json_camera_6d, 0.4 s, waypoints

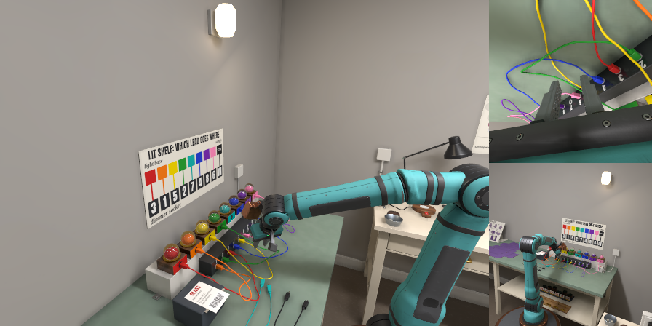R 61 313 979, -18 71 68, -93 10 -35, 30. Camera 681, 1 -96 -29
{"arm": {"position": [0.061, 0.313, 0.979], "rotation": [0.313, 0.698, -0.644, -0.932, 0.096, -0.349], "gripper": 0.030}}

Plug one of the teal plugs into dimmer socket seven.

{"arm": {"position": [0.086, 0.397, 0.853], "rotation": [0.031, 0.722, -0.691, -0.999, 0.005, -0.039], "gripper": 0.030}}
